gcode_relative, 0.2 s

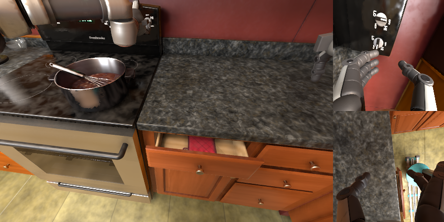R 493 -337 173, -1 -26 -96, -100 3 1, 86, tips 0 -53 145, 23 103 129, 0 51 146, -23 103 129. L 853 234 242, 100 2 0, -1 12 99, 45, tips 0 32 145, 23 -31 147, 0 -31 147, -23 -31 146. Base. Camera 132 13 373, 72 11 -68, 16 -99 0

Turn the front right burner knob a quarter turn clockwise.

M2
